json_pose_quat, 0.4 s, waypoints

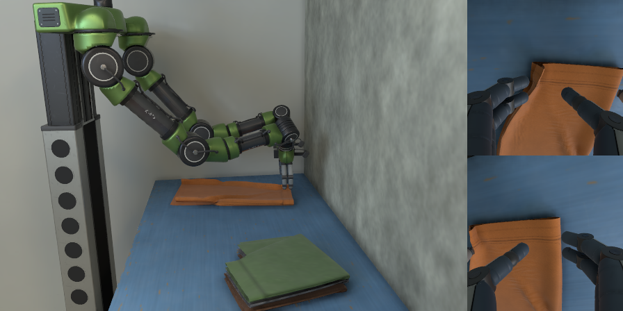R 650 82 888, 3 7 -100, -2 -100 -7, 42, tips 0 -30 145, 12 29 146, -12 29 146. L 651 224 888, 3 -7 -100, -1 -100 7, 42, tips 0 30 146, 12 -29 147, -12 -29 147. Base. Camera 528 -1546 1408, -5 97 -24, 100 4 -3
{"right": {"position": [0.650, 0.082, 0.888], "rotation": [0.033, -0.999, 0.011, -0.016], "gripper": 0.042, "thumb": [0.000, -0.030, 0.145], "index": [0.012, 0.029, 0.146], "middle": [-0.012, 0.029, 0.146]}, "left": {"position": [0.651, 0.224, 0.888], "rotation": [0.036, 0.999, -0.007, 0.015], "gripper": 0.042, "thumb": [0.000, 0.030, 0.146], "index": [0.012, -0.029, 0.147], "middle": [-0.012, -0.029, 0.147]}, "base": [0.000, 0.000, 0.000]}

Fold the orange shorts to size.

{"right": {"position": [0.653, 0.079, 0.822], "rotation": [0.035, -0.999, 0.007, -0.003], "index": [0.012, 0.028, 0.146], "middle": [-0.012, 0.029, 0.147]}, "left": {"position": [0.655, 0.226, 0.822], "rotation": [0.034, 0.999, -0.010, -0.001]}}
